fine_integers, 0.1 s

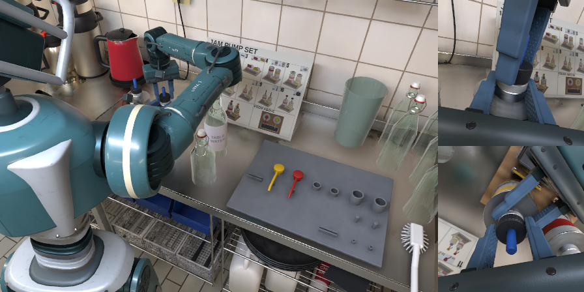R 537 -140 176, 0 0 -100, -42 91 0, 38. L 537 -139 147, 80 -60 0, -60 -80 0, 37. Base. Camera -400 -401 819, 73 6 -68, 7 -100 0
53667,-13959,17560,-6676,30685,-16,3786,53742,-13908,14710,18522,-6156,18561,3717,0,0,0

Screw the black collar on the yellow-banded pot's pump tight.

53695,-14044,17560,-6942,30616,-152,0,53747,-13891,14717,18509,-6128,18594,0,1,-2,0
